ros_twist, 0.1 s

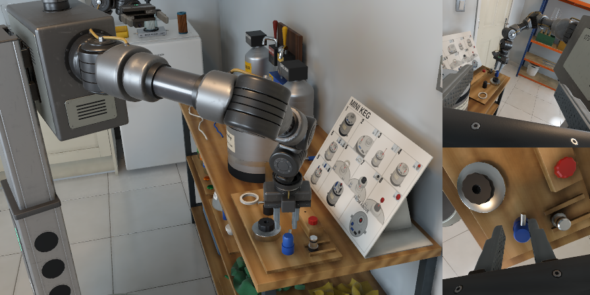R 407 -455 88, 7 13 -99, 85 -53 -1, 32. L 376 230 487, -4 -99 -11, -100 3 7, 110. Camera -233 -1286 833, 44 78 -45, 86 -51 -5

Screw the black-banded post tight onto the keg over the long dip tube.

right_twist: {linear: {x: -0.005, y: -0.037, z: -0.014}, angular: {x: -0.38, y: 0.16, z: -0.03}}
right_gripper: {position: 0.032}
left_twist: {linear: {x: 0.000, y: 0.000, z: 0.000}, angular: {x: 0.00, y: 0.00, z: 0.00}}
left_gripper: {position: 0.110}
